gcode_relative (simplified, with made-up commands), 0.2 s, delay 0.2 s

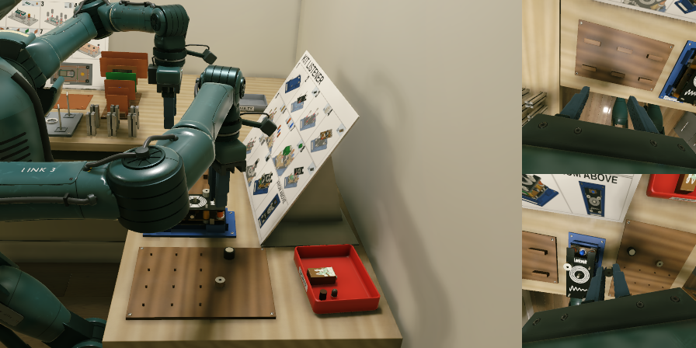R 447 1 93, 0 0 -100, 40 -92 0, 15. L 347 284 131, 0 0 -100, -2 -100 0, 68. Base. Camera 409 -849 584, 12 88 -46, 99 -9 7

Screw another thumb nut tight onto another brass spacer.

T1 G91 G1 X-3.4 Y6.7 Z-11.0 A-0.2 B0.0 C10.3 S9.5
